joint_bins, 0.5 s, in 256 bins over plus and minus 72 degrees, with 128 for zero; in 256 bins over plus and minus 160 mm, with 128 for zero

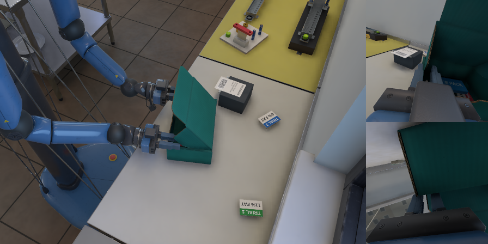R joints -22 -13 81 -128 -30 134, 516 -130 950, 100 -1 -5, 1 100 2, 22. L joints -30 -11 79 -119 -35 126, 517 92 951, 100 0 -6, 0 -100 2, 22. Torso joints 816. Base. Camera 613 -728 1900, -8 59 -81, 99 13 0

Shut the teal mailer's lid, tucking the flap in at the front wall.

120 117 149 174 128 98 59 123 117 149 163 131 97 59 128 128 128 128
